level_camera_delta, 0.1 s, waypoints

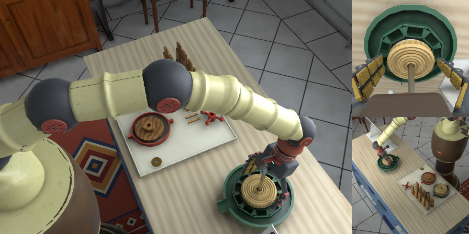R 212 1080 502, -25 96 -13, 47 0 -88, 122. Base. Camera 1163, -4 81 59, 100 5 0

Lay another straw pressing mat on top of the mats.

R500480500500499500500 B500500500
